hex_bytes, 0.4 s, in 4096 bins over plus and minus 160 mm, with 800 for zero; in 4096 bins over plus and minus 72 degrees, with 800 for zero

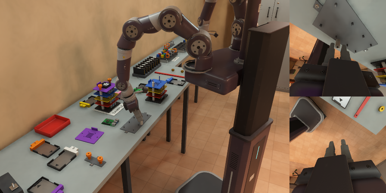R 362 537 1578, 0 100 0, -20 0 98, 21. L -52 706 1088, 35 94 3, -8 0 100, 21. Base. Camera 1604, -2 47 88, 100 4 0

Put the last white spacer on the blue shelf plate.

800800800800800800C7783C7FE8A9800800800C7D800800800
